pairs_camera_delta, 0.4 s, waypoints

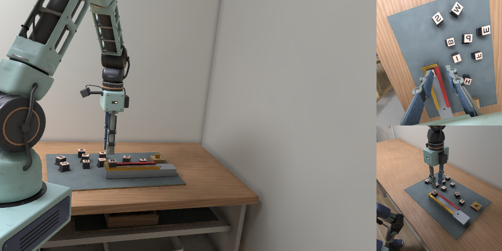R -253 64 1159, -11 96 25, -36 -28 89, 34. Camera 482, 12 -96 -25

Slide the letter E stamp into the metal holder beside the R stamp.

position x=-105 y=-26 z=+108 rotation rx=-0.1 ry=+1.1 rz=-0.1
